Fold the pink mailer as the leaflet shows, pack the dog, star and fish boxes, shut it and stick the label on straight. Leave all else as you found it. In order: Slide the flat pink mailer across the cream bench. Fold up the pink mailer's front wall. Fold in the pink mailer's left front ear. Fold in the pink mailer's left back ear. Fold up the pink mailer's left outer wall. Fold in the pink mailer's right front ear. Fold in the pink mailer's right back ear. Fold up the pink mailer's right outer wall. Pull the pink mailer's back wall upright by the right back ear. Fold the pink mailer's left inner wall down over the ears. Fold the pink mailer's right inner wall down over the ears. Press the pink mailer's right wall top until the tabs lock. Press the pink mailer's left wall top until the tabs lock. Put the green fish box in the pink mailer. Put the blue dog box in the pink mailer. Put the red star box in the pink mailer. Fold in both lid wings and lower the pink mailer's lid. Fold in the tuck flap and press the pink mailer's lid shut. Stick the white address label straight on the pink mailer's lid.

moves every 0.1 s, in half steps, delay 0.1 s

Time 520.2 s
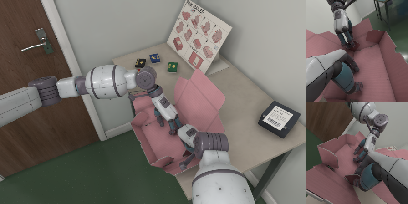C547 R523701373516597515458493591000t520546652i530564653m506565655e524639231 L501710406501600500426501567039t521472653i530413654m505412654e372664427

R485522492
hold
Rt505511496
Lt502499501i500498501
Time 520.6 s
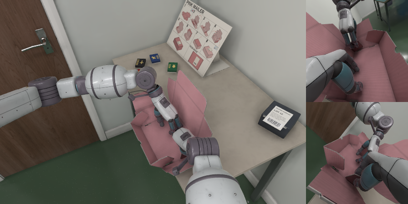C547 R520703372520597517458493590000t520546652i530564653m506565655e524640228 L501710406501600500426501567039t521472653i530413655m506412654e372664427

Rt505515495i499493496m501492496 L500530500t502501501i500496501m500498500
R502510502t507527490i499485493m501488495 L500490500t502504501i500493500m500497500
Rt508534485i499481490m501486493 L498446500498498498500t502502501i500495500m500499500
L498412500497494496500t500505500i500494500m500497500
Ri499480490m501486493 L494406501499488496500t499507500i500495500m500494500e483466519
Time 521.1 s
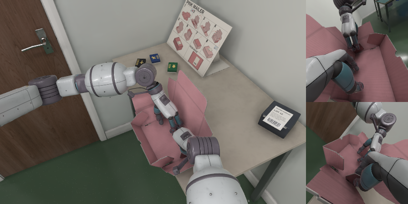C547 R520703372519597516458493590000t520547652i529564653m505565654e524640228 L501703406501600499425502566045t523474654i530408655m506410654e372663428

L490420500499480494500t499510499i500493500m500490500e471468521
L487428504499474494500t499511500i500491500m500489500
L472442517497470494500t499511500i500490500m500489500
L461452531497470492500t500512500i500489500m500489500
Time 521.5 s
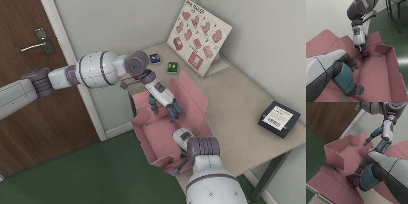C547 R520703372519597516458493590000t520547652i529564653m504564654e524640228 L498687406505600499416505554066t522485654i530399655m506399655e367656432

L450470543497472492500t500512500i500489500m500489500
L447478549499472494500t500512500i500489500m500489500
L448488551499470494500t500512500i500489500m500489500
L448486551499470494500t500510500i500490500m500490500e418484509
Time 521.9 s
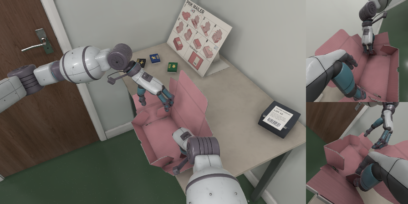C547 R520703372519597516458493590000t520547652i529564653m504564654e524640229 L488680415510600500407509535094t521499654i530385655m506385655e352654435

L447488549499472494500e420482507
L447486547499472494500e424482505
L449488547499470494500
L451486547499470494500
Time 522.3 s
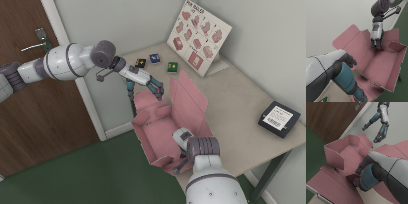C547 R520703372519597516458493590000t520547652i529564653m504564654e524640228 L478677425515599501402514515110t521507654i530377655m506377655e335651437

L451490545499472494500
L451490545499472494500
L448502543499470494500
L450510543499470494500
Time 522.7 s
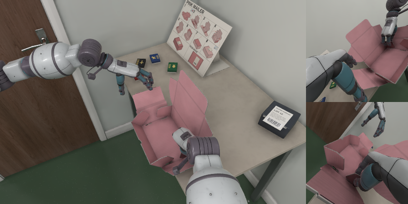C547 R520703372519597516458493590000t520547652i529564653m504564654e524640228 L467675435518598504402519493110t521507654i530377655m506377655e321647436

L450524539499472494500
L453534534499472494500
L463550522499472494500
L477566510499474494500e469508487
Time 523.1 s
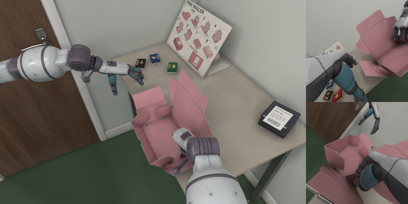C547 R520703372519597516458493590000t520547652i529564653m504564654e524640228 L457680443522597507407523473110t521507654i530377655m506377655e308645433

L489580498500484498500
L495582493
L499556494
hold
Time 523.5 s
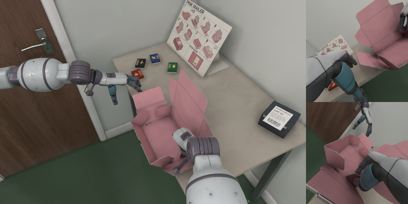C547 R520703372519597516458493590000t520547652i529564653m504564654e524640229 L455695442523597508410524464110t521507654i530377655m506377655e303649431

L502502500
hold
hold
hold
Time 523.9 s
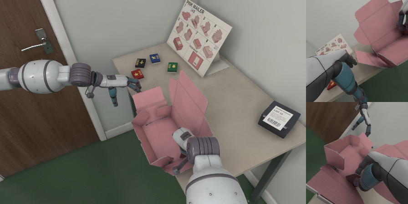C547 R520703372519597516458493590000t520547652i529564653m504564654e524640229 L455696442523597509410524464110t521507654i530377655m506377655e303650431

L500500500
L500498500
hold
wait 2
L521488470503496491500
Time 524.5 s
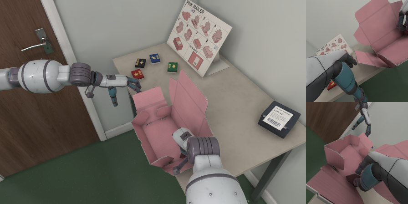C547 R520703372519597516458493590000t520547652i529564653m504564654e524640229 L455696442523597509410524464110t521507654i530377655m506377655e303649431

Rt509533485m503486492 L543476440507492483500
L548474421509492480500
L538480425511492480500
L534488425511492480500
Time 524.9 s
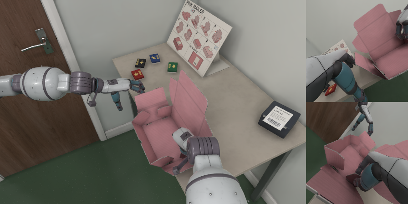C547 R520703372519597516458493590000t520547652i529564653m503564654e524640229 L462691431532594514415535461110t521507654i530377655m506377655e306656429

L534496425511492480500i500501499e531566477
L533506430509492480500
L530516436511496480500t500501500i500499499m500499500
L521524454509510482500
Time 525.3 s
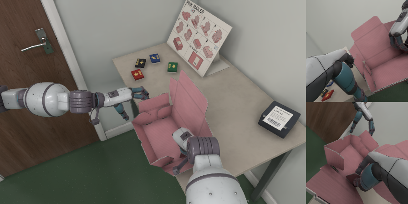C547 R520703372519597516458493590000t520547652i529564653m503564654e524640229 L469690417544587523424550459110t521507654i530378654m506377655e312670425

L514522473509524482500
L508520487509530482500
L506518489508530485500i501503501m500501500
L507510493503524491500t500498500m500499500
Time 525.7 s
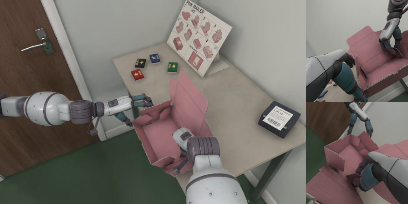C547 R520703372519597516458493590000t520547652i529564653m503563653e524640229 L472693411558578521426562474112t521509653i529375654m506376655e309675420

L508504497500516500500t500491502i501509502m500503500
L508500499499512504500t500495501i501505501m500502500
L506500499499510504500t500496501i501505501
L506500499499510504500t500498500i501503500m500502500
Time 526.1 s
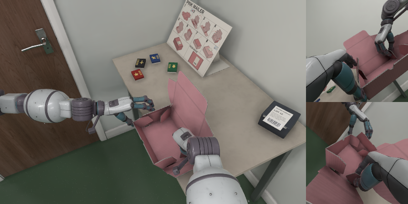C547 R520703372519597516458493591000t520547652i529564653m503563653e524640229 L473694410561578514424563482103t521504654i529382655m506378655e307672422

L506500501499510506500t500497500i501503500
L508500501499512506500t500495501i501504500m500502500
L508500499499512508500t500494501i501504501m500503500
L510502498498514511500t501493501i501505501m500503500
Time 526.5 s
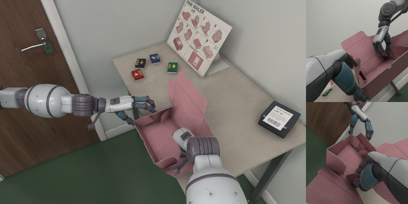C547 R520703372519597516458493591000t520547652i529564653m503563653e524640229 L474694410559580510421560487099t521502655i529385655m506380655e308666425

Rt508533485i500478489m504486493 L510502498498514511500t501493500m500503500
L510502500498514512500t501493500i501504500m500502500
L508504499498514514500t501493500i501504500m500503500
L508502501499516516500t501492500i501506500m500504500
